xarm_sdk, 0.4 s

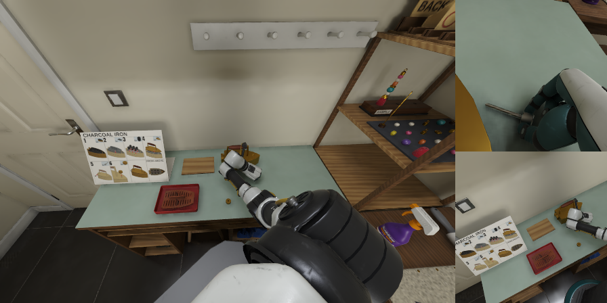R 352 -533 15, 15 -34 -93, -91 -41 0, 4, tips 16 33 124, 16 60 126, 6 44 72, -10 40 64, -21 39 58. Base. Camera 52 -58 761, 53 -46 -72, -66 -75 0
arm.set_servo_cartesian([352.5, -532.9, 14.7, -179.9, -21.7, -65.8])
arm.set_gripper_position(37)
arm.move_thumb(15.8, 32.9, 124.2)
arm.move_index(16.0, 60.2, 125.6)
arm.move_middle(6.1, 44.0, 72.1)
arm.move_ring(-9.8, 40.2, 63.8)
arm.move_little(-21.0, 39.0, 57.7)
base.move(0.0, 0.0, 0.0)

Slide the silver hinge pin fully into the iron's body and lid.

arm.set_servo_cartesian([352.8, -522.1, 39.8, -180.0, -21.8, -65.0])
arm.set_gripper_position(0)
arm.move_thumb(16.5, 45.4, 120.3)
arm.move_index(17.9, 48.4, 121.6)
arm.move_middle(6.1, 44.1, 67.5)
arm.move_ring(-9.7, 40.2, 59.2)
arm.move_little(-20.5, 39.6, 54.9)
base.move(0.0, 0.1, 0.0)
